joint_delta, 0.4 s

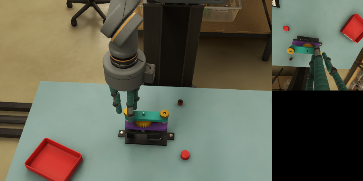R joints 21 -10 39 94 -15 55 -77, 600 -128 119, 0 0 -100, 78 -62 0, 35. Torso joints 817. Base. Camera 1155 -46 857, -65 -7 -76, -8 100 -2

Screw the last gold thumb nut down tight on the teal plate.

R557422508484500511001500
